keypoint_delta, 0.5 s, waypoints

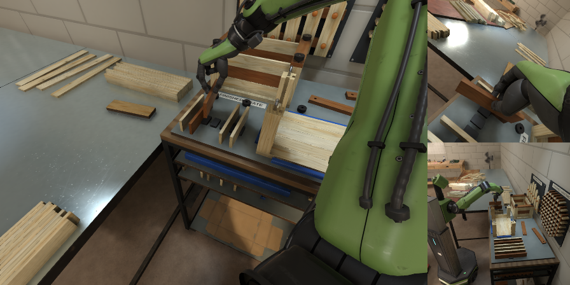R -6 321 514, -5 100 -6, -97 -3 24, 5, tips 16 36 124, 24 56 126, 7 56 125, -10 43 56. Base. Head -35 47. Camera 1316, 0 73 68, 100 0 0

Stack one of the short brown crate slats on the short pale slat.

R501374497494500503503500500t502511496i498494497m499494497r500500500 B500500500
